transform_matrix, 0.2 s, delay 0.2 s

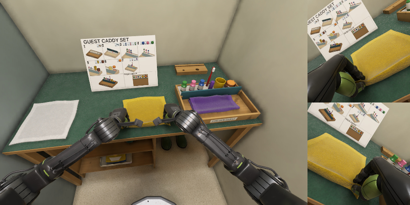R 498 -58 38, 17 16 -97, 97 12 19, 2, tips 16 30 124, 20 47 125, 4 48 125, -13 49 122, -28 51 109. L 474 130 38, 19 -11 -98, -98 -12 -18, 2, tips 15 -32 124, 23 -48 125, 4 -50 125, -13 -49 122, -28 -51 109. Base. Head 0 48. Camera 101 0 601, 67 0 -75, 0 -100 0
right matrix: -0.149 0.974 0.171 0.498 0.979 0.121 0.162 -0.058 0.137 0.191 -0.972 0.038; gripper: 0.002; thumb: 0.016 0.030 0.124; index: 0.020 0.047 0.125; middle: 0.004 0.048 0.125; ring: -0.013 0.049 0.122; little: -0.028 0.051 0.109
left matrix: 0.102 -0.976 0.193 0.474 -0.986 -0.124 -0.107 0.130 0.128 -0.179 -0.975 0.038; gripper: 0.002; thumb: 0.015 -0.032 0.124; index: 0.023 -0.048 0.125; middle: 0.004 -0.050 0.125; ring: -0.013 -0.049 0.122; little: -0.028 -0.051 0.109
base: 0.000 0.000 0.000
head: -0.001 0.839

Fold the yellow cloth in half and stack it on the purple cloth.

right gripper: 0.020; thumb: 0.015 0.031 0.124; index: 0.021 0.066 0.125; middle: 0.004 0.064 0.125; ring: -0.013 0.064 0.122; little: -0.028 0.064 0.110
left gripper: 0.021; thumb: 0.015 -0.030 0.124; index: 0.021 -0.066 0.125; middle: 0.004 -0.064 0.125; ring: -0.013 -0.064 0.122; little: -0.028 -0.064 0.109
